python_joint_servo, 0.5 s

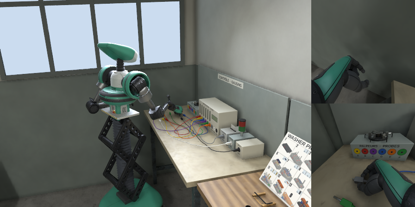R joints 30 1 -42 67 -14 -42 97, 605 56 18, 35 57 -75, 87 -50 3, 10, tips 15 29 124, 15 63 126, 6 45 63, -10 43 56, -22 42 50. L joints -36 13 0 144 -37 -91 122, 282 364 100, 57 15 -81, 27 -96 2, 13, tips 15 -27 125, 15 -66 125, 6 -43 74, -10 -40 66, -22 -39 60. Torso joints 362. Base. Camera -903 -1725 850, 55 78 -30, 81 -59 -5
right.servo_j([0.525, 0.014, -0.737, 1.164, -0.244, -0.730, 1.694])
right.gripper.move(0.010)
right.move_thumb(0.015, 0.029, 0.124)
right.move_index(0.015, 0.063, 0.126)
right.move_middle(0.006, 0.045, 0.063)
right.move_ring(-0.010, 0.043, 0.056)
right.move_little(-0.022, 0.042, 0.050)
left.servo_j([-0.632, 0.224, 0.004, 2.511, -0.646, -1.584, 2.128])
left.gripper.move(0.013)
left.move_thumb(0.015, -0.027, 0.125)
left.move_index(0.015, -0.066, 0.125)
left.move_middle(0.006, -0.043, 0.074)
left.move_ring(-0.010, -0.040, 0.066)
left.move_little(-0.022, -0.039, 0.060)
torso.move(0.362)
base.move(0.000, 0.000, 0.000)

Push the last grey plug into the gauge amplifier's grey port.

right.gripper.move(0.014)
right.move_thumb(0.015, 0.026, 0.124)
right.move_index(0.014, 0.068, 0.126)
right.move_middle(0.007, 0.044, 0.072)
right.move_ring(-0.010, 0.041, 0.065)
right.move_little(-0.021, 0.040, 0.056)
left.move_thumb(0.015, -0.027, 0.124)
left.move_ring(-0.010, -0.040, 0.065)
left.move_little(-0.021, -0.039, 0.059)
